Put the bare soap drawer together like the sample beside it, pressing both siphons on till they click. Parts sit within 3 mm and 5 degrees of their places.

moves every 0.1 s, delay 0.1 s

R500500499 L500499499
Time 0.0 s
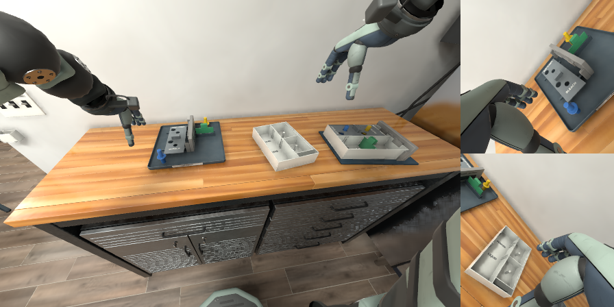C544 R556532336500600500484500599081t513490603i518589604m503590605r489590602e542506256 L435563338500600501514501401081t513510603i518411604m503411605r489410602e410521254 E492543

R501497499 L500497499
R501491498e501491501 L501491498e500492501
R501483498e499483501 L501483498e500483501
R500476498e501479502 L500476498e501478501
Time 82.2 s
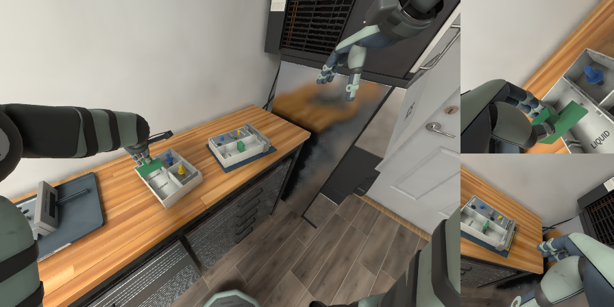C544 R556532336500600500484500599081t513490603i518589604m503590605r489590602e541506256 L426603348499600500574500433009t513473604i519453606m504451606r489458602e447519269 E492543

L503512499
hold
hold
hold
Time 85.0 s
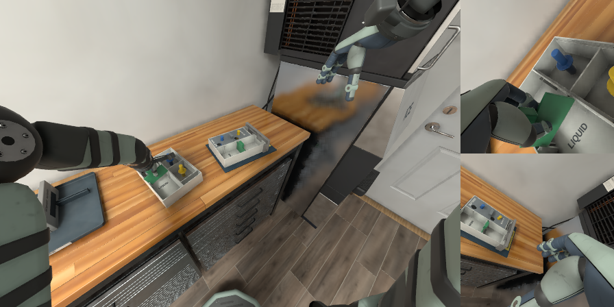C544 R556532337500600500484500599081t513490603i518589604m503590605r489590602e541507258 L425620349505600502560499420000t511469603i517457604m503457603r489459602e438525276 E492543

hold
L500504499
L499498499
L499492499
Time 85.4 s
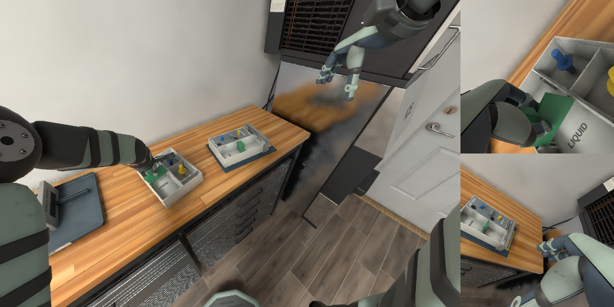C544 R556532337500600500484500599081t513490603i518589604m503590605r489590602e542507258 L426620348505600501560498420000t511469603i517457604m503457604r489458602e439524275 E492543

L500487499
L501484498t502484493i500511495m501503499
L501483497
L500483498
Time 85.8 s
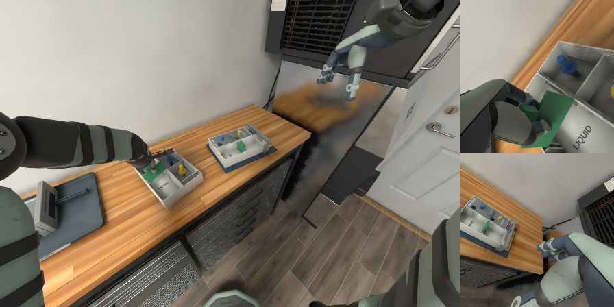C545 R556532336500600499484500599081t513490603i518589604m503590605r489590602e542506256 L426615348505600501561498420000t512468603i518456605m503457604r490459602e439522272 E492543

L500484499
L499485500
L500486500
L500490499
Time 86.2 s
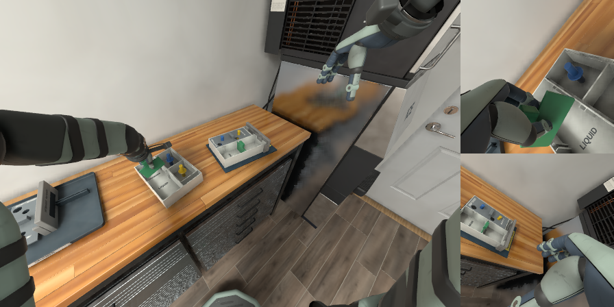C544 R556532336500600500484500599081t513490603i518589604m503590605r489590602e542506257 L426608348505600501561498421000t512468603i518456605m504457604r490459602e440519269 E492543

L500495498
L500498498
hold
hold
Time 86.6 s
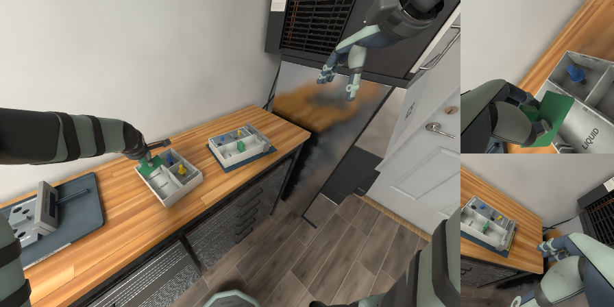C544 R556532336500600500484500599081t513490603i518589604m503590605r489590602e542506257 L426606348505600501561498421000t512468603i518456605m504457604r490459602e440518268 E492543

L499505499498503498500
L499510499496506496500
L498511498496507494500
L498511498497507494500
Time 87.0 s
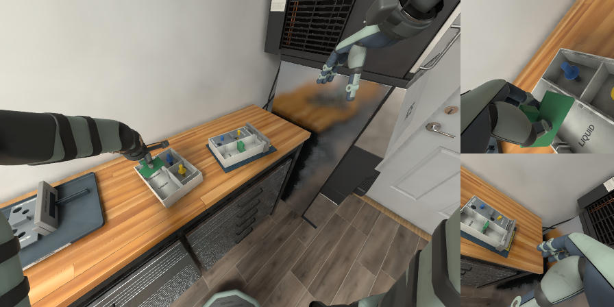C544 R556532336500600500484500599081t513490603i518589604m503590605r489590602e542506257 L426609348509600497556492417000t512468603i518456605m504457604r490459602e437519269 E492543

L499511498498505496500
L500510499
L501510499499501500500
L501512499t501485494m500504498
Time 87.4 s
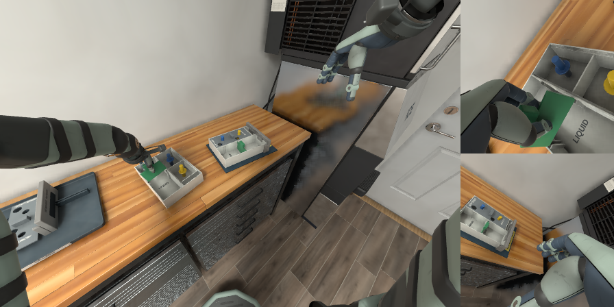C544 R556532336500600500484500599081t513490603i518589604m503590605r489590602e542506256 L425614348513599493550487414000t512468603i518456605m504457604r490459602e433522270 E492543

L501515499
L500518498
L499517498
L499515497
